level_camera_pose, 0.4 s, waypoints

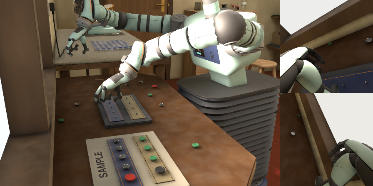R -253 240 1126, -1 100 0, -65 -1 -76, 34, tips 12 8 93, 13 71 94, 6 36 62. L -110 350 875, -21 97 13, 75 7 66, 35, tips 13 -6 93, 12 -72 95, 5 -37 62. Base. Camera 406, 0 34 94, 100 0 0
R437560531499600500435499424034t500500500i500500500m500500500 L472588469479597513575507566035t500500500i500500500m500500500 B500500500

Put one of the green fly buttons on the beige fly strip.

Ri500501500 L454588459463592511542506590035t500499500
